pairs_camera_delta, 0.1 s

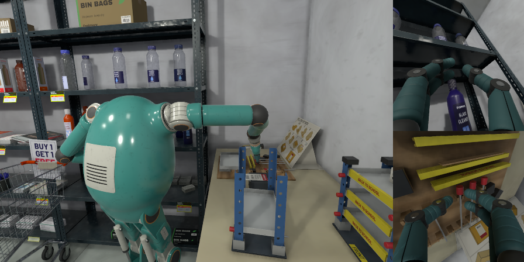R 382 179 1366, 27 72 64, 10 -69 72, 19, tips 0 -18 146, 12 18 147, -12 17 147. L -369 -65 1391, 44 -89 13, 83 34 -44, 12, tips 0 15 146, 12 -14 147, -12 -14 147. Base. Camera 539, -3 -98 -21

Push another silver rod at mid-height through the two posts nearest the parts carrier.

R: position x=+1 y=+2 z=+3 rotation rx=+0.0 ry=-0.2 rz=-0.1 grip=+1 index index_x=+0 index_y=+0 index_z=+0 middle middle_x=+0 middle_y=+0 middle_z=+0 | L: position x=+0 y=+0 z=+0 rotation rx=-0.1 ry=+0.0 rz=+0.0 grip=+1 index index_x=+0 index_y=+0 index_z=+0 middle middle_x=+0 middle_y=+0 middle_z=+0 | base forward=+0 left=+0 turn_left=+0.0
